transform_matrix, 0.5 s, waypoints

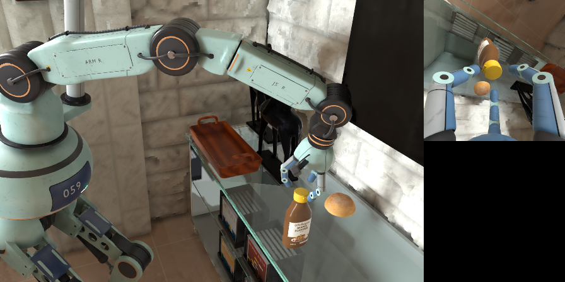R 597 213 725, -17 17 -97, -66 71 24, 58, tips 0 -38 146, 32 18 146, -32 18 146. Camera 705 -599 1272, -36 80 -47, 91 41 0
matrix: -0.731 -0.661 -0.169 0.597 -0.682 0.712 0.169 0.213 0.008 0.239 -0.971 0.725; gripper: 0.058; thumb: 0.000 -0.038 0.146; index: 0.032 0.018 0.146; middle: -0.032 0.018 0.146

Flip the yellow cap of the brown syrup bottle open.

matrix: -0.663 -0.726 -0.185 0.597 -0.749 0.645 0.152 0.213 0.009 0.240 -0.971 0.701; gripper: 0.039; thumb: 0.000 -0.032 0.146; index: 0.026 0.015 0.146; middle: -0.025 0.015 0.146
